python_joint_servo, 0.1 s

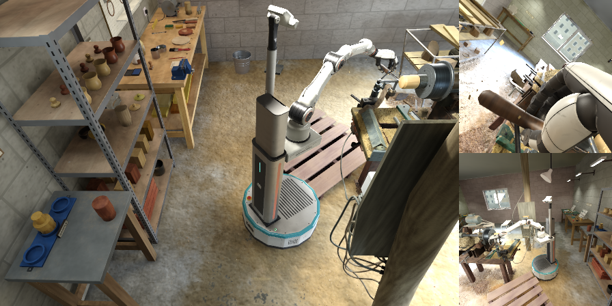R joints -13 48 56 -74 51 58, 939 50 271, 30 -26 -92, 83 -41 38, 26, tips 21 38 176, 30 86 178, 5 86 177, -18 82 172, -39 84 155. Torso joints 574. Base. Camera -969 -939 1387, 34 60 -72, 84 -53 -5
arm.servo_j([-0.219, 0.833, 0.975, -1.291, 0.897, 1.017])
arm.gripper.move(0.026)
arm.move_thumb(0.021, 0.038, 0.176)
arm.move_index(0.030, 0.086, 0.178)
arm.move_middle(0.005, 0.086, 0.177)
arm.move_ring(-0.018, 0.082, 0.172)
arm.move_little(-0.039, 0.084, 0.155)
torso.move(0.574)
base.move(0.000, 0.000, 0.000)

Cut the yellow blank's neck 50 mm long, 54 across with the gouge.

arm.servo_j([-0.216, 0.829, 0.981, -1.296, 0.902, 1.020])
arm.gripper.move(0.011)
arm.move_thumb(0.018, 0.065, 0.169)
arm.move_index(0.029, 0.072, 0.173)
arm.move_middle(0.006, 0.077, 0.173)
arm.move_ring(-0.017, 0.077, 0.170)
